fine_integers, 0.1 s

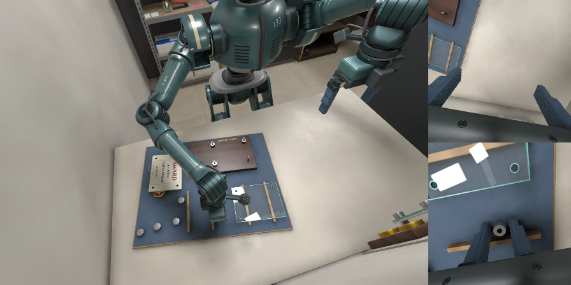R 557 -295 21, 0 0 -100, 99 -14 0, 28. L 483 81 326, 0 0 -100, 0 100 0, 110. Base. Camera 756 -308 685, -58 9 -81, 26 96 -8
55731,-29534,2106,-23650,-20627,-10,2845,48253,8150,32560,-22,31407,-12,11000,0,0,0

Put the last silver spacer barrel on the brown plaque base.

55726,-29525,2006,-23715,-20684,15,45,48292,8134,32534,-22,31412,-9,11000,-6,-7,1
